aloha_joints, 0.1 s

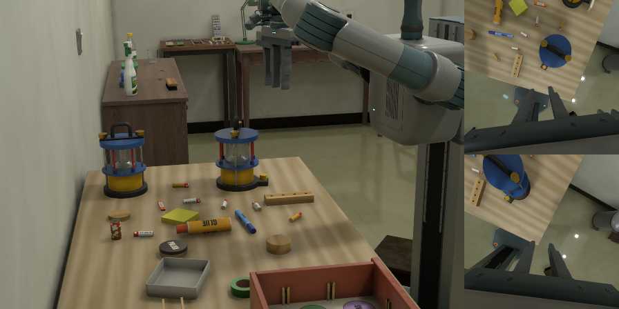R joints 130 63 -99 134 -59 97 62, 383 -300 267, 0 0 -100, 16 -99 0, 35. L joints 114 7 -79 103 116 -97 -63, 437 -73 308, 1 0 -100, 30 -95 0, 35. Torso joints 615. Base. Camera 1108 1728 688, -26 -92 -30, -96 28 -3
[1.993, 0.127, -1.379, 1.803, 2.023, -1.696, -1.093, 0.27, 2.269, 1.092, -1.730, 2.332, -1.021, 1.685, 1.083, 0.27, 0.615, 0.000, 0.000, 0.000]

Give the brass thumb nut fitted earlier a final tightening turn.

[2.006, 0.215, -1.348, 2.009, 2.091, -1.661, -0.972, 0.27, 2.269, 1.093, -1.730, 2.332, -1.023, 1.685, 1.082, 0.27, 0.615, 0.000, 0.000, 0.000]
